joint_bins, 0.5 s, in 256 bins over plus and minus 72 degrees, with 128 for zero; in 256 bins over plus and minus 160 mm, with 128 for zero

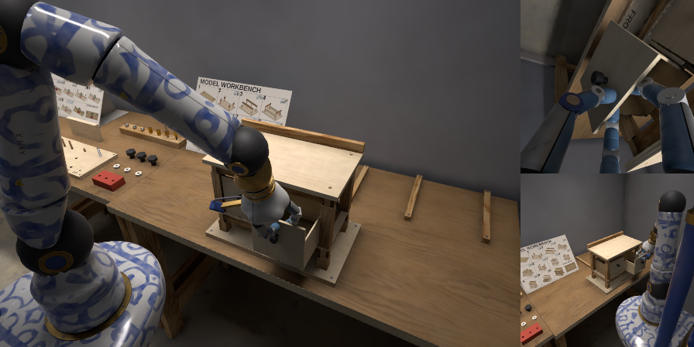R joints 35 5 -20 127 30 40 -78, 339 -270 205, 35 0 -94, 94 0 35, 24, tips 0 4 142, 20 20 147, -20 20 148. Torso joints 579. Base. Camera -115 -515 697, 71 42 -56, 49 -87 -5

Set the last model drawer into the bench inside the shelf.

123 136 132 120 129 126 136 44 128 128 128 128 128 128 128 128 128 128 128 128 128
